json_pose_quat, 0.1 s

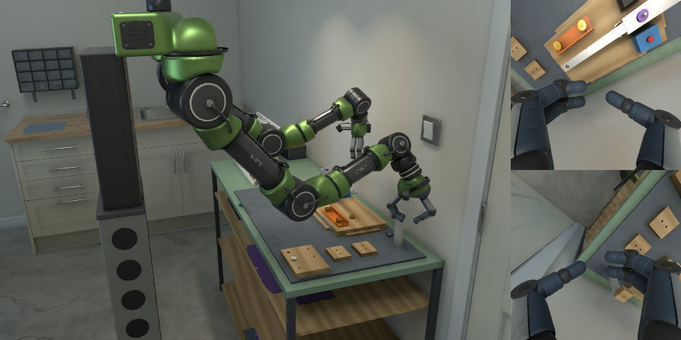R 694 -157 175, -3 4 -100, -70 71 5, 24, tips 0 -21 129, 12 20 130, -12 20 131. L 736 242 246, -3 -7 -100, 61 79 -7, 25, tips 0 22 130, 12 -20 131, -12 -21 130. Base. Camera -49 -1180 778, 24 91 -34, 96 -27 -3
{"right": {"position": [0.694, -0.157, 0.175], "rotation": [0.005, 0.381, -0.924, -0.026], "gripper": 0.024, "thumb": [0.000, -0.021, 0.129], "index": [0.012, 0.020, 0.130], "middle": [-0.012, 0.020, 0.131]}, "left": {"position": [0.736, 0.242, 0.246], "rotation": [0.002, -0.320, -0.947, 0.037], "gripper": 0.025, "thumb": [0.000, 0.022, 0.130], "index": [0.012, -0.020, 0.131], "middle": [-0.012, -0.021, 0.130]}, "base": [0.000, 0.000, 0.000]}

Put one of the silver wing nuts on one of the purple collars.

{"right": {"position": [0.693, -0.156, 0.175], "rotation": [0.005, 0.381, -0.924, -0.024]}, "left": {"position": [0.736, 0.243, 0.246], "rotation": [0.002, -0.320, -0.947, 0.038], "thumb": [0.000, 0.022, 0.129], "index": [0.012, -0.021, 0.131], "middle": [-0.012, -0.020, 0.130]}, "base": [0.000, -0.024, 0.000]}
